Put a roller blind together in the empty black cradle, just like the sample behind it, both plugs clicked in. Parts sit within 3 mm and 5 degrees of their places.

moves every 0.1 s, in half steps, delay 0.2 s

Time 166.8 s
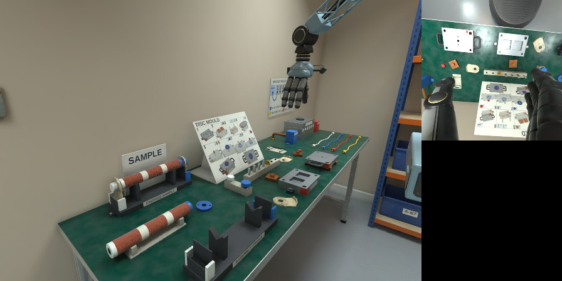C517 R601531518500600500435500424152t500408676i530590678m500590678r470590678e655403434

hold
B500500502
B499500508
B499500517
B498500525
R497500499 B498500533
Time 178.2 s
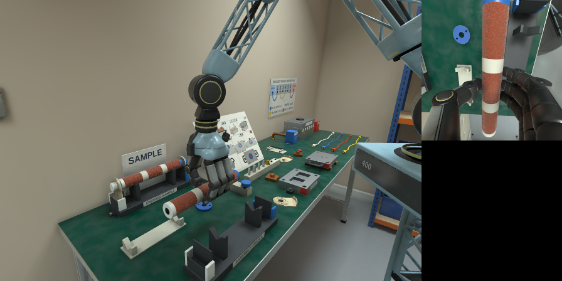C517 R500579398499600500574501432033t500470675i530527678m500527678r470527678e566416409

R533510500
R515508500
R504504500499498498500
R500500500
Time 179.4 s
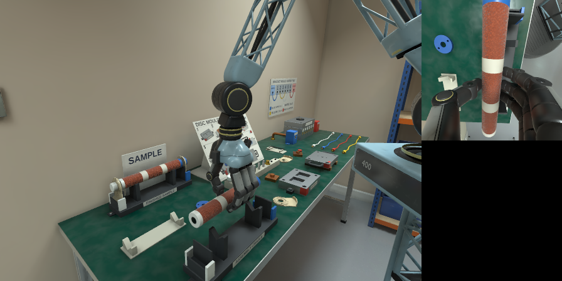C517 R514586392500600500574500433033t500470675i530527678m500527678r470527678e566414405

R514530487500502500500
R505526496
R502516499
R501510502
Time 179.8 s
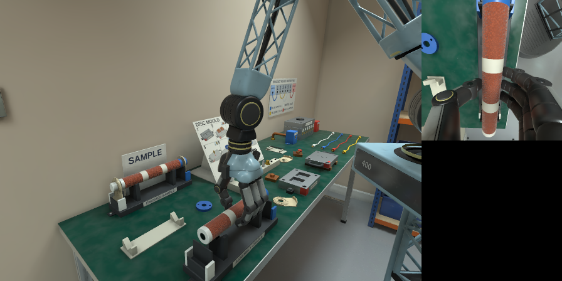C517 R517593389500600500573500432033t500470675i530527678m500527678r470527678e560417402

R500504500
hold
hold
R500502500t500513497i500495499m500492498r500495499
Rt500498504i500515504m500509504r500515504
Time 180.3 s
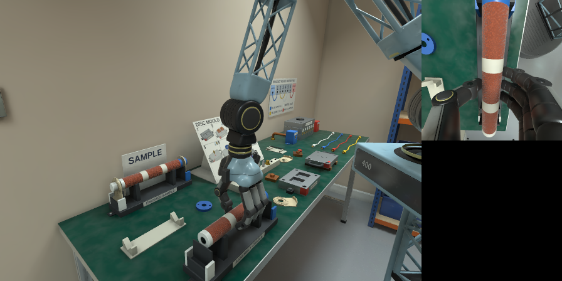C517 R517594389500600500573500432034t500470676i530527678m500527678r470528678e559418402

Rt500467508i500554503m500536506r500553503
Rt500447503i500584487m500544504r500583487
Rt500445496i500569481m500549496r500569481
Rt500463493i500537483m500533494
Ri500516489m500519495r500516490
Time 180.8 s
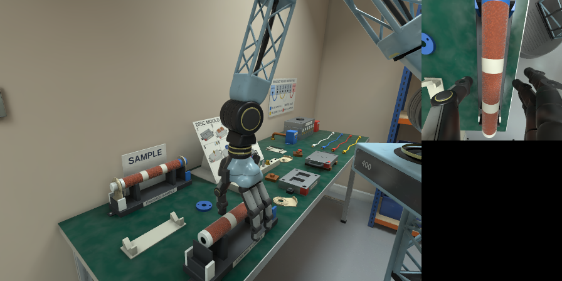C517 R517594389500600500573500432121t500427682i530603673m500571683r470602673e558418402

Ri500513490r500511492
Rt500496498i500510492r500509493
R500490500t500501499m500498499r500507494
R500474500t500505499m500494499
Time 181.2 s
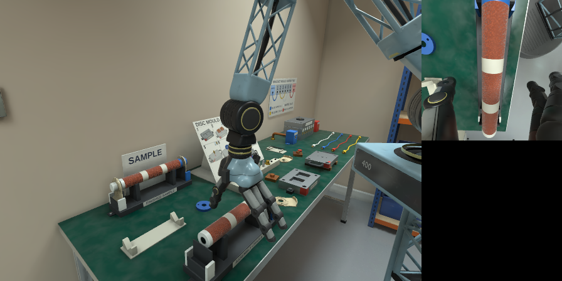C517 R517594389500600500573500432152t500409676i530623658m500590678r470622659e558418402

R504460505500502500500t500509500i500501499m500491500
R506448513502504499500t500510500m500490500
R513450529501510497500t500510500m500490500
R523462551500520496500t500508500m500490500
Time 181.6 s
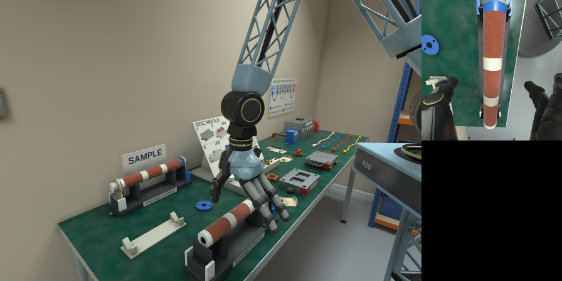C517 R518586390500600501572501431139t500418676i530624657m500580678r470624657e567413402

R535480572501528493500t500507500m500490500
R546494585503534492500t500506500m500489500
R554500589504536489500t500506499m500489500
R561500589504536489500t500507499m500489500
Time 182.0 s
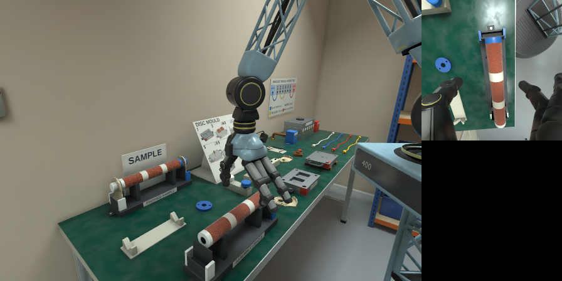C517 R525581405504600501557499418117t500427677i530624657m500567678r470624657e576410406

R566500586505536491500t500508499m500489500
R571502582505538491500t500508500m500489500
R577502577506538489500t500509500m500489498
R582502572506536489500t500509500m500489492
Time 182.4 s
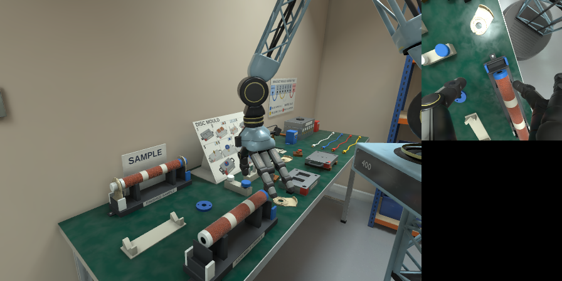C517 R541581426512599501529498404092t500436676i530624657m500551678r470624657e582409411

R583506565506534489500t500509500m500495497
R585516560504534489500t500509500m500496494
R578534550504530489500t500509499
R567556540505526491500t500510495
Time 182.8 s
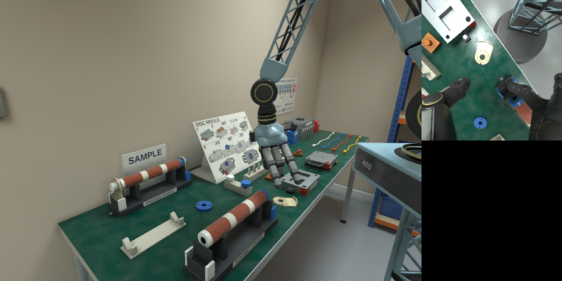C517 R557583438519598500506499400075t500445676i530624657m500543673r470624657e586410416

R547574527506518493500t500509493m500500499
R530586517504510494500t500504501i500498502m500493498r500498502
R517580508503506497500t500501498i500501500m500500499r500501500
R508562503t500503497m500499500
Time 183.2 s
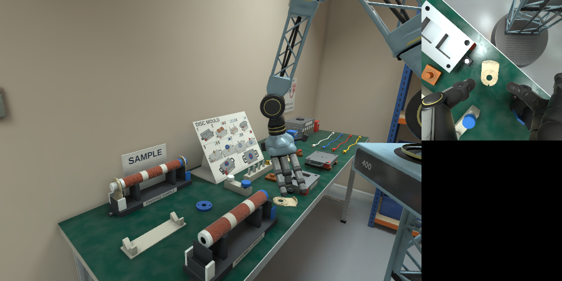C517 R569600445524597498490501401060t500455673i530624658m500538669r470624657e577419427

R502538499t500507497i500497503m500494499r500496503
R499516498t500501497i500499500m500502501r500500499
R500504500t500499497i500501499r500503497
R500500500i500503497m500505501r500505496
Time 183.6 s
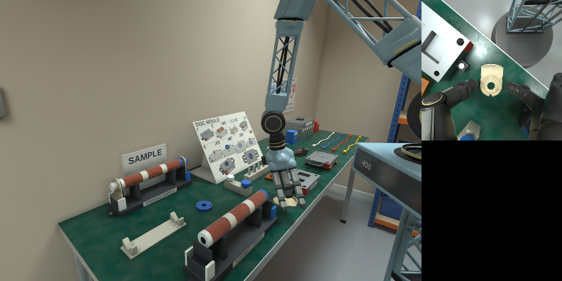C517 R570607446525597499489502401053t500459669i530622659m500536668r470619662e569427432

Ri500505496m500502500r500505496
Rr500504496
Ri500502498r500502498
R500506500r500502498
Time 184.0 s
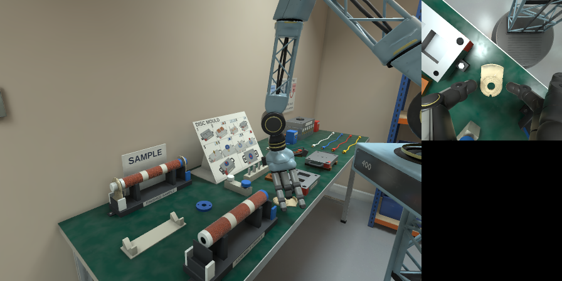C517 R570607446525597499490502401060t500457667i530624657m500540669r470623658e568427431

R497520499498502501500r500504497
R497534499
R500544500500502500500r500502498
R499540498
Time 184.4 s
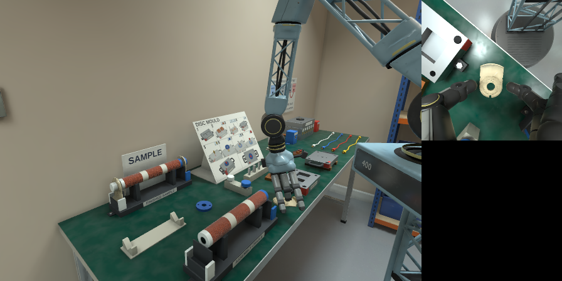C517 R570612445524597498489501401060t500457667i530624657m500540669r470624657e566430434

R499526498
R500512500
hold
Rt500500501
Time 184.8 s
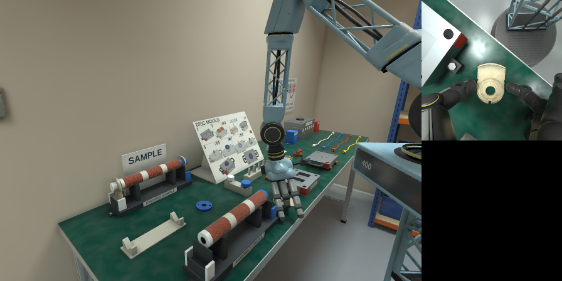C517 R570617445524597499488502401060t500457666i530624657m500540668r470625656e560435435

R500510500
hold
R500514500t500504496m500496495
R502518499t500506493m500494493
R502520499m500493493
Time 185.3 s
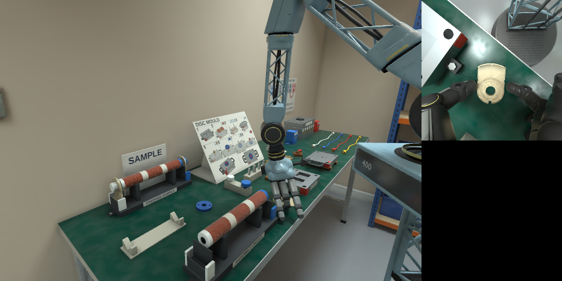C517 R570617446524597499488502401058t500458664i530624657m500539665r470625656e560435435

R502518495t500505496m500495496
R502514495m500501501r500499501
Rt500504499
R500504496t500503502m500499500
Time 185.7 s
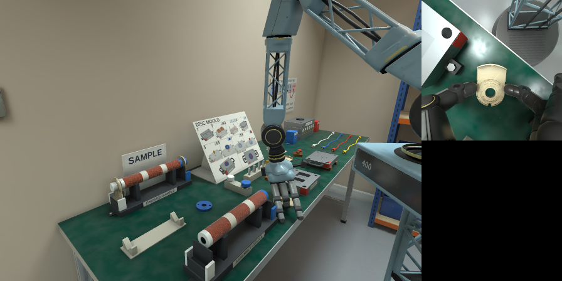C517 R570619446524597498488501401049t500461658i530624657m500533660r470626655e559437436

R500494496t500501505i500499501m500496499r500497503
R500476496502500499500t500504504i500494505m500493498r500494505
R501454497t500505502i500493506m500491497r500493506
R498432501t500507497i500492506m500490497r500493506
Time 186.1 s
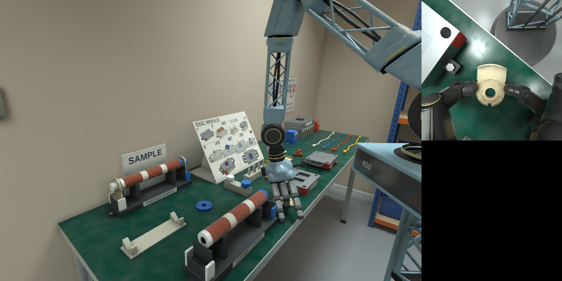C517 R570617445524597498488501401049t500461662i530623659m500533660r470623658e562435436

R495414503501502497500t500508495i500492506m500491497r500492506
R490402502502506495500i500492506r500492506e566428448
R486398502504510494500i500492505r500492506e558432436
R475402503505514491500i500492505r500492505
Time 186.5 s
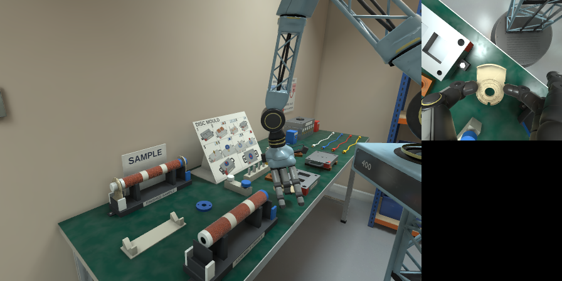C517 R569599446525597499486503401049t500461661i530613666m500533661r470613666e575420427

R467410504508518488500t500507497i500492505r500493504
R456424505513522485500i500492505r500497502
R448442502517526484500i500492504m500490497r500495503
R443460500518528483500
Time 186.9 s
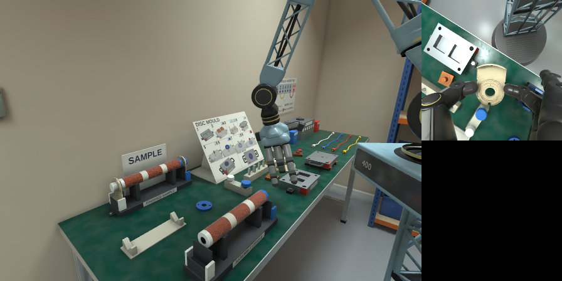C517 R562579446532595502474511404049t500461661i530603673m500533661r470606671e581410413

R439472497518528483500i500496502r500497501
R438484493521528484500i500496501r500498501
R439492491524526485500i500497501r500498501
R437496487526526486500r500496502
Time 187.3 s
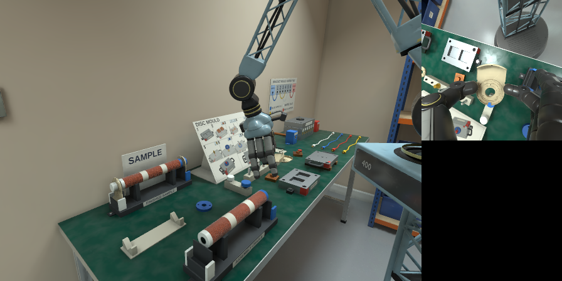C517 R548572445545589508455531416049t500461661i530595676m500533661r470601674e571412407

R437498483528524489500r500498501
R439502477529524491500
R440504475531524490500t500507497r500498500
R439508473531522490500
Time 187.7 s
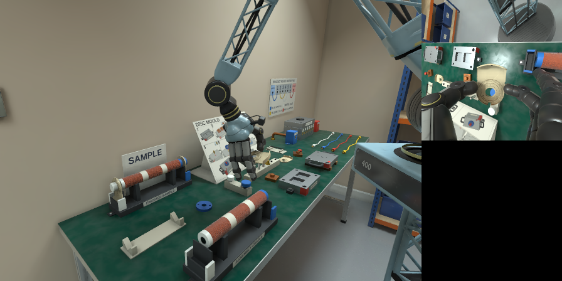C517 R535572441554582517443550435049t500461661i530595676m500533661r470599675e557418401

R439510468530520493500
R441508463531520495500m500490497r500498501
R444506460533518496500
R445508457534518498500
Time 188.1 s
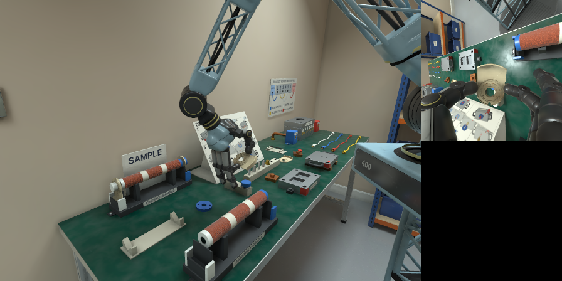C517 R524573435561576524438564455049t500461661i530595676m500534661r470596675e543427392

R446506454534518498500
R448504454535516499500
R448506449534514502500
R450504444534514502500
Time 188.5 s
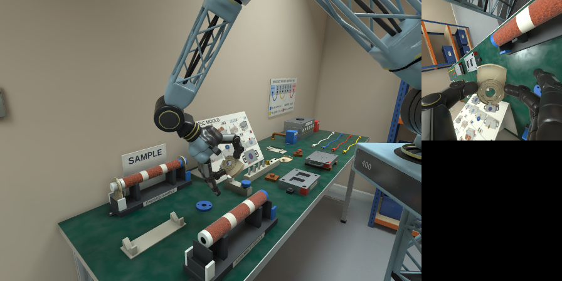C517 R512574426566567534434573482049t500461660i530595676m500534661r470595676e532435380

R451504441534514502500
R453504440535514504500
R456502439536512506500
R459502435536512506500
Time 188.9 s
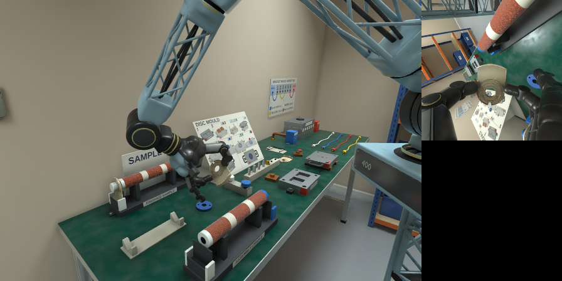C517 R502575413569559543432573509049t500462660i530595676m500534661r470595676e524444365

R462502432536512507500
R463500429536510507500
R465500428536508507500e484542432
R468500426535508510500
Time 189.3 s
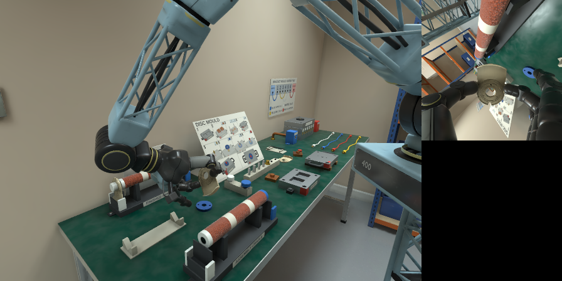C517 R493575399570550552430562534049t500462660i530595676m500534661r470595676e519453349

R472500425535508510500
R476500423535506510500
R477500420534506513500
R478500420535504515500
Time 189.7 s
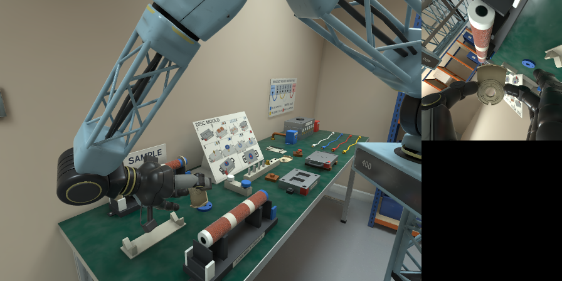C517 R486574380569539561428542555049t500462660i530595676m500534661r470595676e517462334

R483502420534504513500
R487516418534504513500
R488532422533502514500
R496546434528502513500
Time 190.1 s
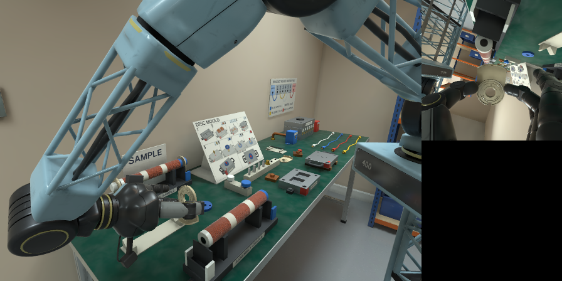C517 R482576363567530568426517565049t500462660i530595676m500534661r470595676e518473318

R507554453523502511500
R515554480517500508500
R524546504511500504500
R528534518
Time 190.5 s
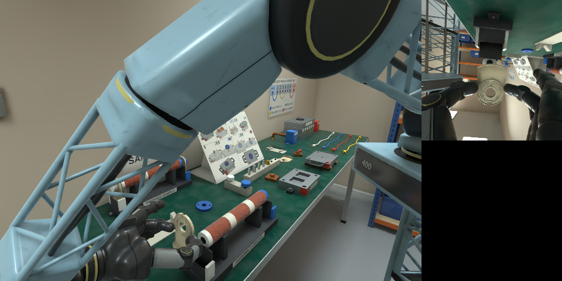C517 R484587354566524571426501567049t500462660i530595676m500534661r470595676e519486308

R523522522
R515510517
R507504510
hold
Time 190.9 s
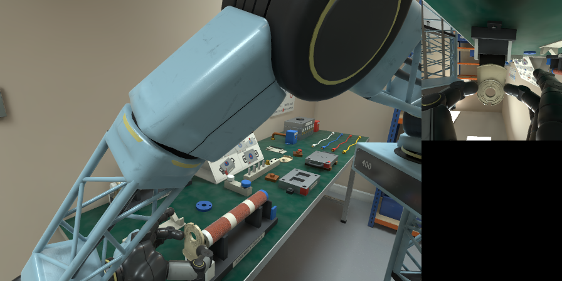C517 R488591358566524572426500568049t500462660i530595676m500534661r470595676e519488307

hold
hold
R509500509501504497500
R516502517501506493500
R514508516
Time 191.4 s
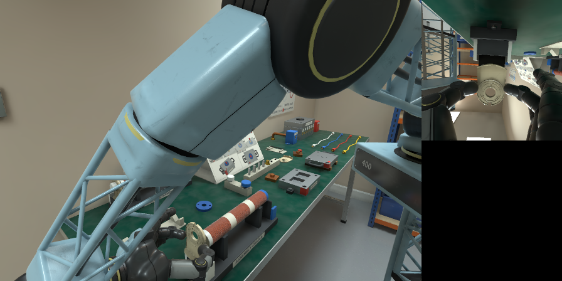C517 R489592359566524571426500568049t500462660i530595676m500534661r470595676e518488308

R506512508499502498500
R502516504
R501520502
R500522500
